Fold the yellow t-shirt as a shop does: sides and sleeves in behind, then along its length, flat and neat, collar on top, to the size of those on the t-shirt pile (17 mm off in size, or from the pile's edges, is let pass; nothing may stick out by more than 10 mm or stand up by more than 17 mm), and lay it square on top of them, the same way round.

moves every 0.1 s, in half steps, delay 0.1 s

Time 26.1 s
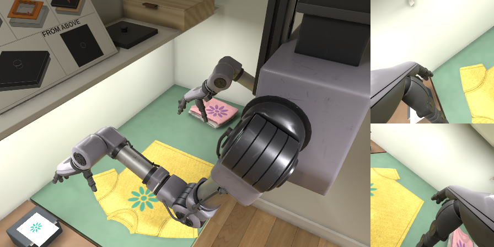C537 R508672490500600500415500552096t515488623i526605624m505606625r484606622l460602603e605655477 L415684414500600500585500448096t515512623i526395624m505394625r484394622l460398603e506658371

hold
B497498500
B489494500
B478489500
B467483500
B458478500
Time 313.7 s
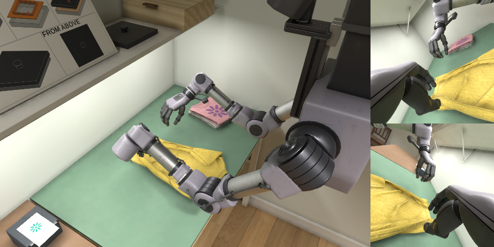C537 R488703515473595484419469451030t515525625i522569625m505569625r487570622l467570610e580685490 L460703470502595531494531405029t515475624i522431625m505431625r487430621l467430610e525686399

R502502499 B436498502
B438498502
R500500500 B445499502
B453499502
B463499501
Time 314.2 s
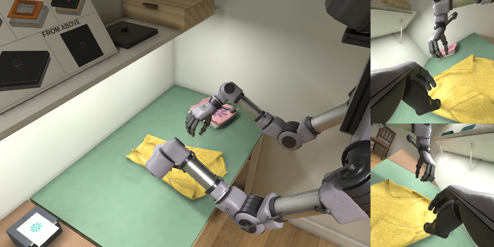C537 R516703498473595484419469451030t515525625i522569625m505569625r487570622l467570610e608686473 L489703452502595531495531405029t515475624i522431625m505431625r487430621l467430610e554686382

B475500500
B489500500
hold
hold
hold
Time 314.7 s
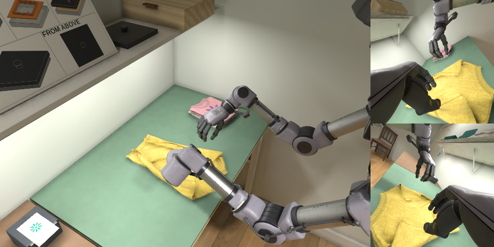C537 R525703492473595484419469451030t515525625i522569625m505569625r487570622l467570610e618686468 L499703446502595531495531405029t515475624i522431625m505431625r487430621l467430610e564686376

hold
hold
hold
hold
hold
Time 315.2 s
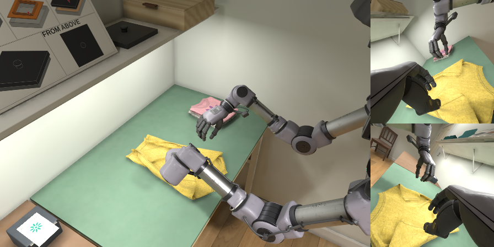C537 R525703492473595484419469451030t515525625i522569625m505569625r487570622l467570610e618686468 L498702447502595531495531405029t515475624i522431625m505431625r487430621l467430610e563686377

R501500502 L499504502498500499500
R503500505 L501508504496500501500
R503502509 L500514506491502502500
R507502512501498498500 L501522511487504500500r500501500
R509502517 L500528513483504501500m500501500
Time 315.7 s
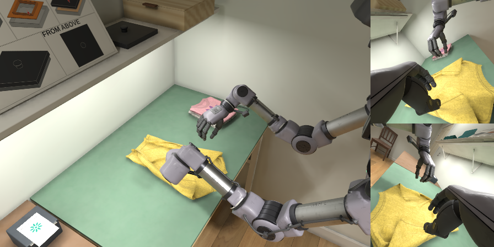C537 R526703493473595484419469451030t515525625i522569625m505569625r487570622l467570610e618686469 L498704447502596528494528404029t515475624i522431625m505431625r487430621l467430610e563685378

R510502524 L502534515480504503500t500499500i500501500m500502500l500501500
R513506527501498498500 L503538518479504502500t500496500i500502500m500501500r500501500
R515506527m500499500 L501540517480504503500t500499500i500501500m500501500
R514504529502498499500 L500538515482504503500t500497500i500501500m500501500
R513504527501498498500 L501536511485504502500t500501500
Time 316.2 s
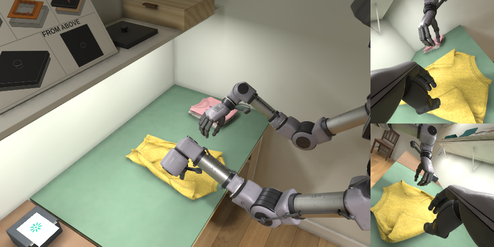C537 R529704499475596484419471449030t515525625i522569625m505569625r487570622l467570610e620685474 L499714451501599511490511401026t515473624i522433625m505432625r487432621l467431610e563680387

R514504529501498498500 L500534506489502501500
R514504529501498498500i500499500r500499500l500499500 L501530504491500502500
R515506527501498498500 L501528502493500502500
R514506529501498498500 L501528502496500501500
R512504529502498499500 L500524500498500501500
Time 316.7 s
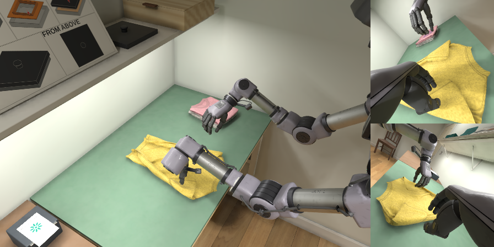C537 R533705508477596485420473447029t515525625i522569625m505569625r487569622l467569610e623682481 L499724452500600500488500401026t515474624i522433625m505433625r487432621l467431610e563677391

R512502524502498499500 L500520500498500501500
R509502517501498498500 L500514500
R508504515 L500510500
R505502510 L500506500
R502500507 L500504500
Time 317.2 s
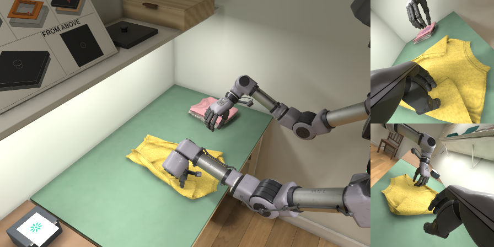C537 R536706513479597485420474446029t515525625i522568625m505569625r487569622l467569610e624681485 L499728452500600498489498401026t515474624i522433625m505433625r487432621l467431610e563677391

hold
L500502500i500499500
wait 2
L500500500m500499500
Lm500500501l500501500
Lm500501500r500503500l501503500
L499502502504500499500t501494499i500502500r501506500l501506500
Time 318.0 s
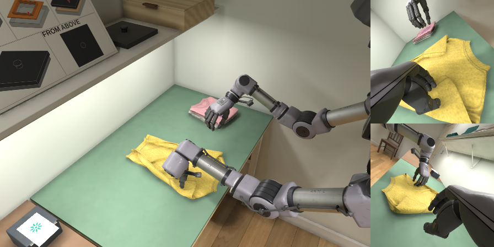C537 R536706514479597485420474446029t515525625i522568625m505569625r487569622l467569610e624680485 L499728452500600498489498401026t515474624i522433625m505433625r487432621l467431610e563677391

L501502504507500498500t501485496i499507498m500504498
Lt502477493i499511497m500506498
L501500504t502476491i499513496m500507498r500502500l500502500
Lt502484494r500502500l500502500
L501500504t502488495i499509498m500505499r500503500l501503500
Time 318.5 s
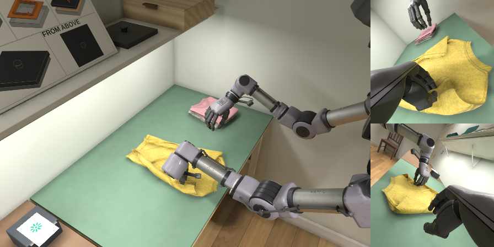C537 R536706514479597485420474446029t515525625i522568625m505569625r487569622l467569610e624680485 L499729453501600502489502401001t516456619i522441623m505439624r488438621l469437610e563677390

Lm500505499r500503500
L501500504t502487494i499511496m500506498r500503500l501503500
L500500506t502485494i499512496m500506499r500503500l501503500
Lt502484493m500506498r500503500
L501500504i499513496l500502500
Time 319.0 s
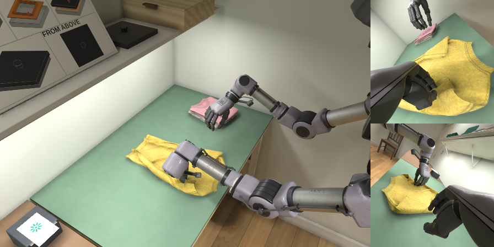C537 R536706514479597485420474446029t515525625i522568625m505569625r487569622l467569610e624680485 L499729454501600501489502401000t516455620i522441624m505442624r488442621l470441610e563676391

Lt502484492i499514495m500506498r500503500l500502500
Lt502483492i499515495m500507498
Ll500502500
Lr500501500
Lt503481491i499515494m500507497r500501500l500502500
hold
Lr500501500
Li499516494r500501500
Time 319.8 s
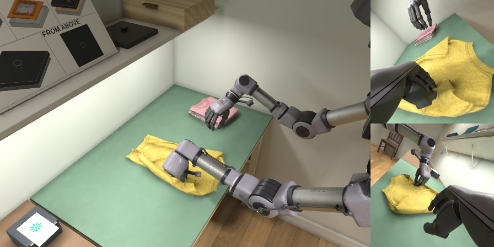C537 R536706514479597485420474446029t515525625i522568625m505569625r487569622l467569610e624680485 L499728455501600502488502401000t516455621i521441625m505443625r489447621l470446610e563676392

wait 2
L499500502m500508497r500501500l500501500
L499496502502500501500
L501492502504500501500
L503488503504500499500t503480491
L504484507506500500500i499516494
R500500500 L503480509506502500500
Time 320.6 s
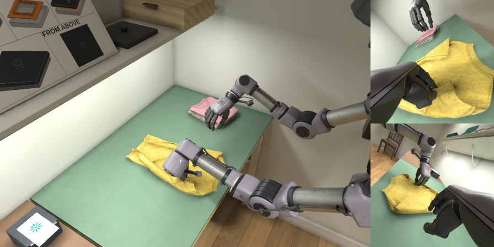C537 R536706514479597485420474446029t515525625i522568625m505569625r487569622l467569610e624680485 L499727455501600504488504401000t516455621i521442625m505444625r489448621l471447610e563677391

L505480512509502498500t503480490i499517493m500508496r500501500l500501500
L504480514509502498500
L504480514509502498500
L506480514509502498500
L508484517509504498500
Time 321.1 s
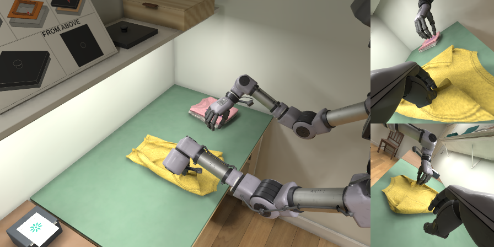C537 R536706514479597485420474446029t515525625i522568625m505569625r487569622l467569610e624680485 L501721459501599512487512402000t516455622i521442626m505444625r489449622l471448610e564677391

L511486520511504499500
L509488517509502498500
L508490515507502498500
L505494510504502499500
L502496507504502499500
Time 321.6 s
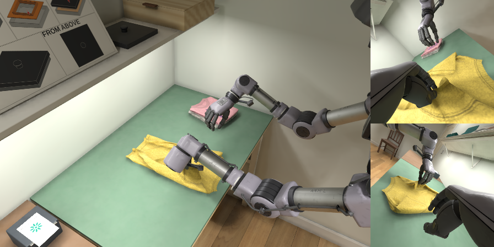C537 R536706514479597485420474446029t515525625i522568625m505569625r487569622l467569610e624680485 L503718464503598519485519403000t516455622i521442626m505444625r489449621l471448610e564677392

hold
L500500500
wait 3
Rt500501500
R497502497501498498500
R495504490
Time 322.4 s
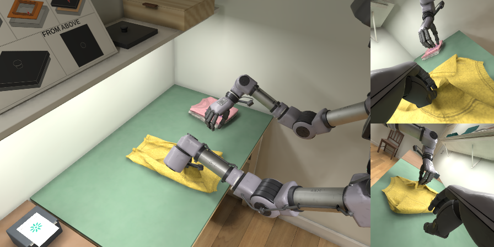C537 R536706514479597485420475445028t515525625i522568625m505569625r487569622l467569610e623680485 L503717465504598521484521404000t516455622i521442626m505444625r489449621l471448610e564677392

R489506482503498497500
R483510472504496495500
R476514462507494492500
R471518456507494490500i500499500m500499500r500499500
R471520452507494490500
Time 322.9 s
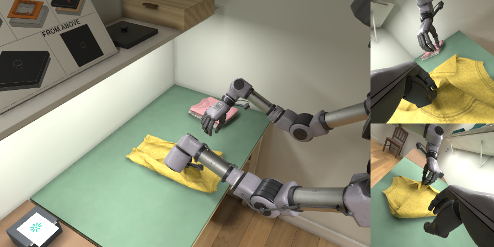C537 R532709507485598488421481442028t515525625i522568625m505568625r487569622l467569610e619680480 L503717465504598521484521404000t516455622i521442626m505444625r489449621l471448610e564677392

R472522454509492490500
R473522457509494490500
R475524459507494492500t500501500l500499500
R479524465506496493500
R481524472506498493500
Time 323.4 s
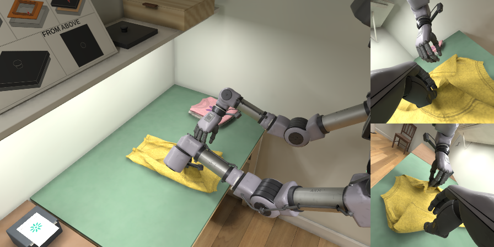C537 R525716495494600494424492436027t515526625i522567625m505568625r487568621l467569610e609677470 L503717465504598521484521404000t516455622i521442626m505444625r489449621l471448610e564677392

R486524477506498493500
R489526482506498495500
R490528485506500495500
R491526487504500495500
R493526488503500497500
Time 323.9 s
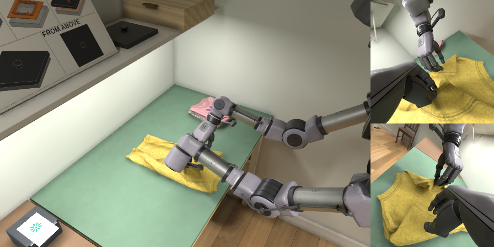C537 R521723490500600499424499435026t515526625i522567625m505568625r487568621l467569610e604675464 L503717465504598521484521404000t516455622i521442626m505444625r489449621l471448610e564677392

R494524492502500499500
R497520495502500499500
R499514498
R498508499
R500506500
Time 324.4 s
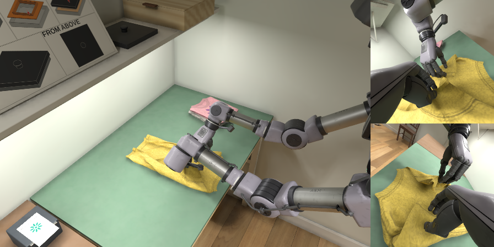C537 R521728488501600501424501435026t515526625i522567625m505568625r487568621l467569610e604674463 L503717465504598521484521404000t516455622i521442626m505444625r489449621l471448610e564677392

hold
hold
hold
R500502500498500501500t500501499r500498500l500498500
R500502500494500505500t501507499i500498500m500499500r500495500l501495500
R498502499t501515496i500494498m500497499
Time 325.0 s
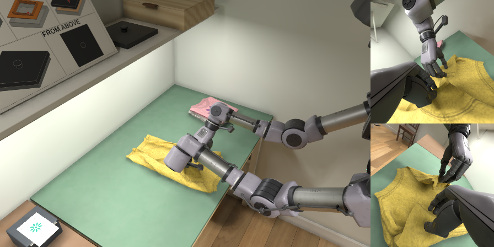C537 R521728488500600500424500435025t515527624i522567625m505567625r487567622l468568610e604674464 L503717465504598521484521404000t516455622i521442626m505444625r489449621l471448610e564677392

R497502497t502522493i499490497m500495498
Rt502525490i499487496m500493498r500498500l500498500
R497500497m500494498r500498500
R497500497t502512495i499491498m500495499r500498500l500498500
R497500497t502511495i499490497m500496499r500497500l501498500
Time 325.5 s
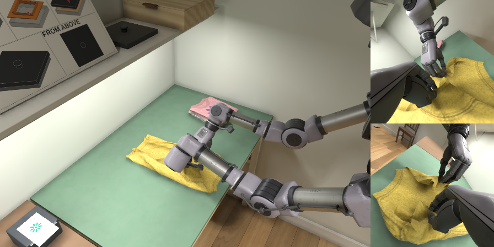C537 R520729488499600499424498435000t516547619i522560623m505561623r488562622l469563610e604674464 L503717465504598521484521404000t516455622i521442626m505444625r489449621l471448610e564677392

R497500497t502512495i499489497m500496499l501497500
R495500496t502514494i499488496m500495499r500497500l501497500
hold
R497500497i499487496m500494499r500498500l500498500
Rt502515493m500494498r500498500l500498500
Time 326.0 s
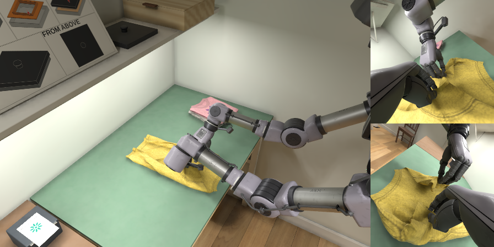C537 R519728487499600499424498435000t516547620i522560624m505560624r488558622l469559610e603673464 L503717465504598521484521404000t516455622i521442626m505444625r489449621l471448610e564677392

Ri499486495m500494498r500498500
Rt502516493i499486495m500494498r500498500l500498500
Rr500498500
Rt502517492m500493497
Ri499485494r500498500l500499500
Rm500492497l500499500
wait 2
R500500500t503518491i499484494l500499500
R500496500499500502500
R502492501
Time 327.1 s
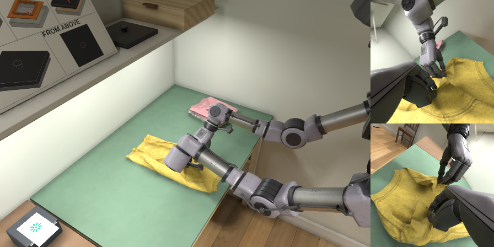C537 R519728487499600499424498435000t516547621i522560625m505558625r489554622l470555610e603673464 L503717465504598521484521404000t516455622i521442626m505444625r489449621l471448610e564677392

R503490503497500503500r500499500
R505486506494500505500
R506482508494500507500
R507478511494500507500 L501500502
R509476511494500507500
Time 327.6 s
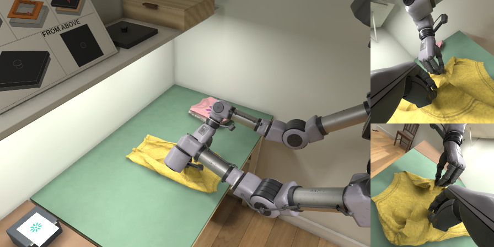C537 R520724488494600494424491435000t516547621i522560625m505558625r489553622l470555610e606676465 L503717465504598521484521404000t516455622i521442626m505444625r489449621l471448610e564677392

R511476514493500508500 L501500504
R510474515493500508500 L501500504
R514472523491500508500 L504500507502500501500
R517470528491500510500 L507500512504500499500
R518470530491500510500 L511502518504500499500
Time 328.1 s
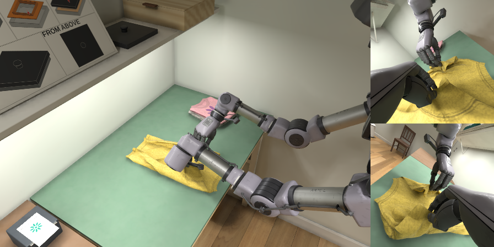C537 R523717493486598488425482436000t516547621i522560625m505558625r489553622l470555610e609678469 L504717466503598522484522404000t516455622i521442626m505444625r489449621l471448610e564677392

R519472528491500510500 L512504522506500500500
R517474526493500508500 L512506524509500498500
R515480521494500507500 L512508522507500498500
R509486513 L511508520506500500500
R503492509497500503500 L509506519506500500500
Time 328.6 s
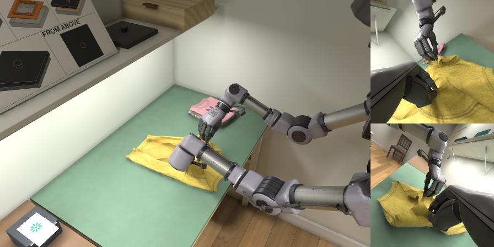C537 R527710499479596482427472438000t516547621i522560625m505558625r489553622l470555610e616679477 L507719473505596528484528405000t516455621i521442626m505444625r489449621l471448610e566677394

R502492507 L508508517504500499500
R504492507498500501500 L508510517504500499500
R502494507498500501500 L508514517504500499500
R503496505 L506516514504500499500
R501496502499500502500 L505516512
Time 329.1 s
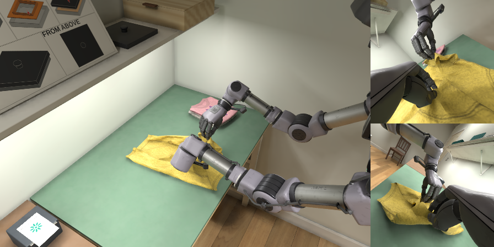C537 R527709501477595480427470438000t516547621i522560625m505558625r489553622l470555610e616679479 L509722477505595531484532407000t516455621i521442626m505444625r489449621l471448610e566676395

R499498502 L505516510502500501500
R499498502 L505514510502500501500
L504512507
L501508504502500499500
L501504502
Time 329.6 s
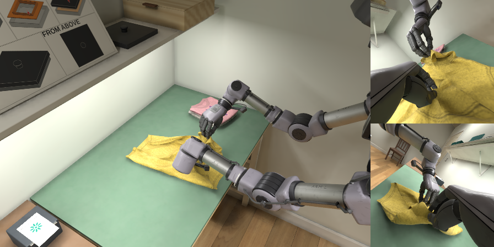C537 R528708501477595480428469438000t516547621i522560625m505558625r489553622l470555610e617679479 L511725480506594534484534407000t516455621i521442626m505444625r489449621l471448610e566675396

hold
hold
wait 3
L500498500
L499496498
L499492496498500501500
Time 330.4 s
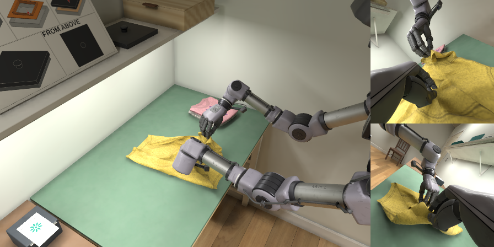C537 R528708501477595480428469438000t516547621i522560625m505558625r489553622l470555610e617679479 L511725480506594534484534407000t516455621i521442626m505444625r489449621l471448610e566675396

L498490493
L498486491498500501500
L497484489496500501500
L498484487496500501500
L496484484496500501500
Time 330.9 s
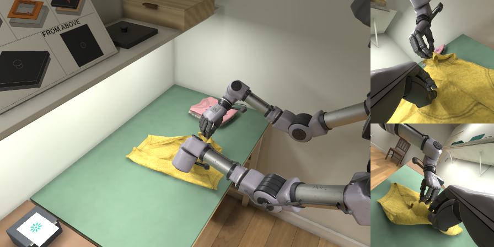C537 R527708501477595480428469438000t516547621i522560625m505558625r489553622l470555610e617679479 L510721477505595531484531406000t516455621i521442626m505444625r489449621l471448610e567676396

L495488482496500499500
L496490480496500499500
L495494475496500501500
L494496471496500501500
L493496469
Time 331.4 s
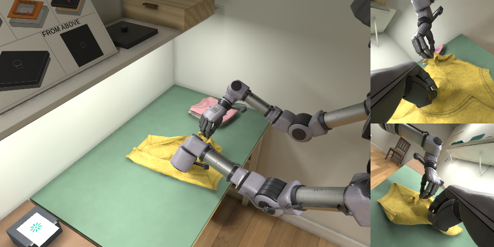C537 R528708501477595480428469438000t516547621i522560625m505558625r489553622l470555610e617679479 L509719471505596527484528405000t516455621i521442626m505444625r489449621l471448610e568679393

L492496471498500501500
L495498475
L496500484498500499500
L500506494
L503510505
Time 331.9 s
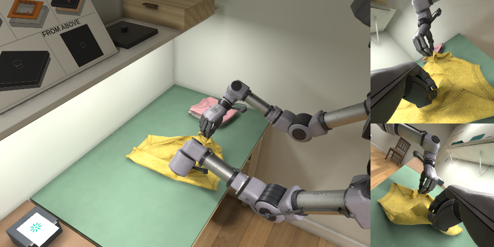C537 R528708501477595480428469438000t516547621i522560625m505558625r489553622l470555610e617679479 L507719465504597526484526405000t516455621i521442626m505444625r489449621l471448610e568681390

L507516511502500499500
L509518513
L507518512502500501500
L507516512502500501500
L505514510
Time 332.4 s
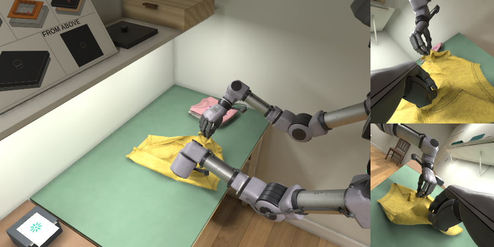C537 R528708501477595480428469438000t516547621i522560625m505558625r489553622l470555610e617679479 L509723468505596527484527405000t516455621i521442626m505444625r489449621l471448610e568681391

L505512510502500501500
L503510509
L502508507502500499500
L501504504
L501504502
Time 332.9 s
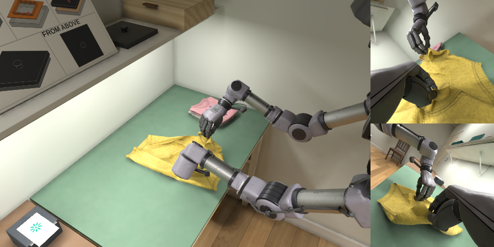C537 R527708501477595480428469438000t516547621i522560625m505558625r489553622l470555610e617679479 L510726470505596529484529406000t516455621i521442626m505444625r489449621l471448610e569680392

hold
hold
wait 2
L499498498
L499494498
L497488495498500501500
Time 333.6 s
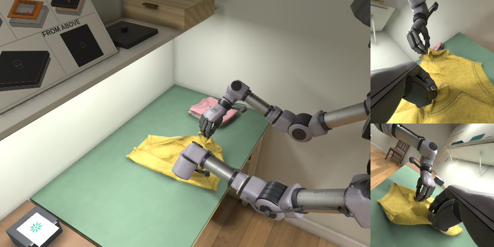C537 R528708501477595480428469438000t516547621i522560625m505558625r489553622l470555610e617679479 L510726471505596529484529406000t516455621i521442626m505444625r489449621l471448610e569680392

L496484493
L493480489498500499500
L489474486498500499500
L486472483496500501500
L485472481496500501500
